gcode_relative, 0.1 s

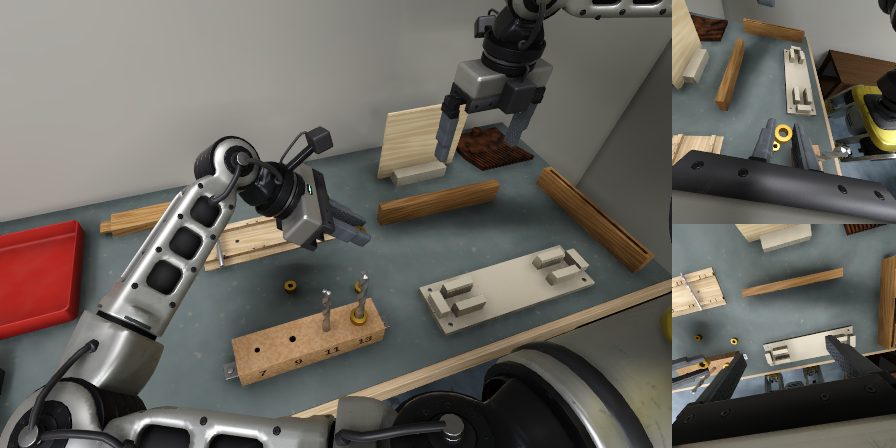R 403 -41 237, 0 0 -100, 0 -100 0, 110. L 370 156 152, -16 -77 -62, -98 18 3, 23. Base. Camera 31 323 577, 63 -24 -74, -34 -94 3

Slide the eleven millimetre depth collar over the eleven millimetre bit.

T2 G91 G1 X-15.7 Y15.8 Z6.9 A-0.8 B-0.2 C-2.3 S0.7
